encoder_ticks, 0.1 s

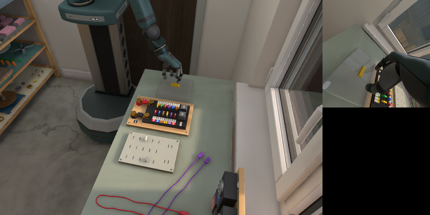R joints -63 51 103 -12 -16, 322 529 802, 17 -4 -98, 24 97 0, 33, tips 15 13 124, 15 80 125, 6 43 74. Torso joints 645. Base. Camera 1184 658 1533, -67 -14 -73, -20 98 -1
1330,2629,3222,1909,1861,33,15,13,124,15,80,125,6,43,74,645,0,0,2048

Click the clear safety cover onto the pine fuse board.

1307,2637,3208,1901,1790,33,15,14,124,15,79,125,6,44,74,645,0,0,2048
